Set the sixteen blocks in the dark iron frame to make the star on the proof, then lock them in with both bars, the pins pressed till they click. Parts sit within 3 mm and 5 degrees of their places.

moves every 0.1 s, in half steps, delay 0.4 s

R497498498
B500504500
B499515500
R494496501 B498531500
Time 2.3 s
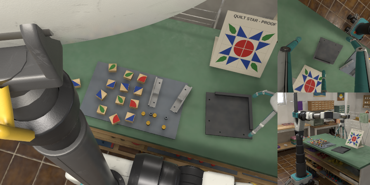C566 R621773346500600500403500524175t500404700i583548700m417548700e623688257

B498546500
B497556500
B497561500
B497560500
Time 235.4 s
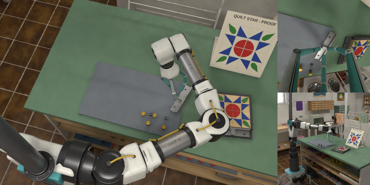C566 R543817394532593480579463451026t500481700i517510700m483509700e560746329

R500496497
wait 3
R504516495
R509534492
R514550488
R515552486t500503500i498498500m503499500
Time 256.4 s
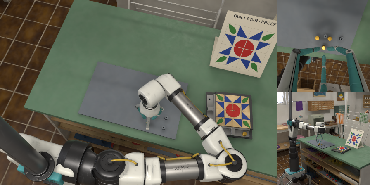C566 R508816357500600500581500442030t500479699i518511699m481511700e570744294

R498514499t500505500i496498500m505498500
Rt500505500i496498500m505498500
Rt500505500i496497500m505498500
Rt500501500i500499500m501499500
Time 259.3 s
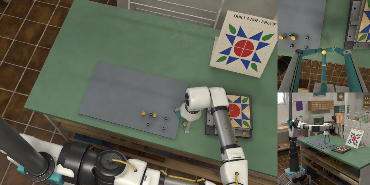C566 R551814352500600500582500442012t500489698i511507699m489507699e567734265

R616510484
R592524486
R563534489
R534532495
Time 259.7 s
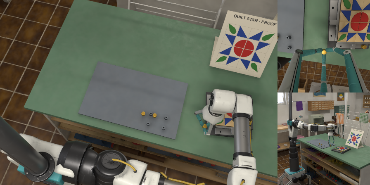C566 R573814350500600500582500442012t500489698i511507699m489507699e566732261

R512522497
R502512497
hold
hold
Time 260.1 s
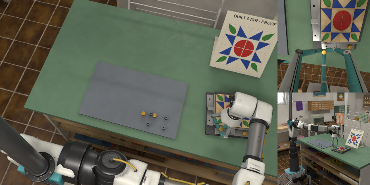C566 R590817348499600500582500442012t500489698i511507699m489507699e567733262

hold
hold
Rt500520493
hold
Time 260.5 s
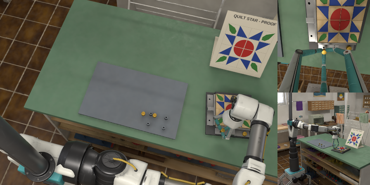C566 R592821348500600500582500442012t500489698i511507699m489507699e567733263

hold
R497498500
R496502502
R496506505
R495510506
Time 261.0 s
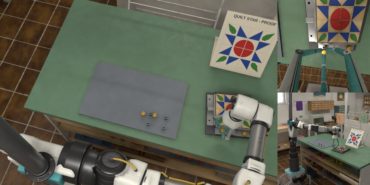C566 R592821348500600500582500442012t500489698i511507699m488507699e567733263

R496510505
R496512502
R497512500500500500500
R496512499
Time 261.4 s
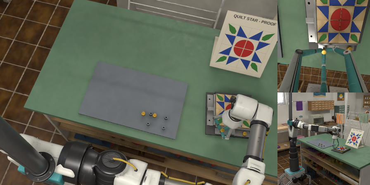C566 R592822348500600500582500442012t500489698i511507699m488507699e567733263

R496512499
R496512499
R496512499
R497514500
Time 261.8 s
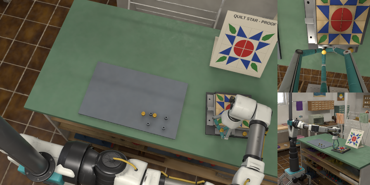C566 R592824349500600500582500442012t500489698i511507699m488507699e567734264

R497518500
R498516499
R497514498i471484486m532483484
hold
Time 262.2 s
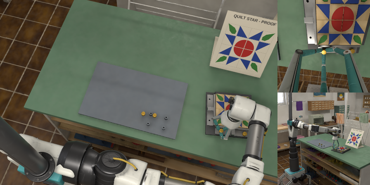C566 R592826349500600500582500442012t500489698i511507698m488506699e567734265

hold
hold
R497512498
R497514498
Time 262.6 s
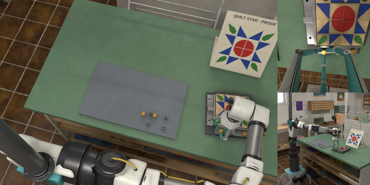C566 R592827349500600500582500442012t500489698i510507698m488506699e567734265

R497514498
R497518498
hold
R498520499t500523490i472483486m530483485
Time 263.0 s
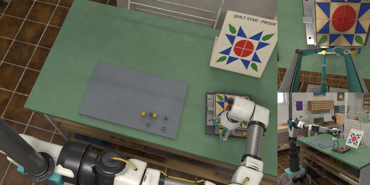C566 R592828349500600500582500442012t500489698i510507698m488507699e567735265

hold
hold
R497518498
hold
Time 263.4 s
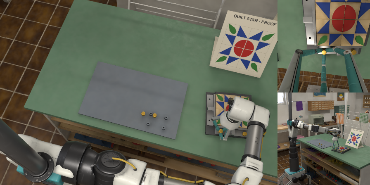C566 R592828349500600500582500442012t500489698i510507698m488507698e567735265

R497516498t500516494i479486491m523486490
R497508498t500505499i493495498m508495498
R497498498t500499500i500500501m499500500
R497496498t500499500i501500500
R498492499i499500500
R497480498i500500499
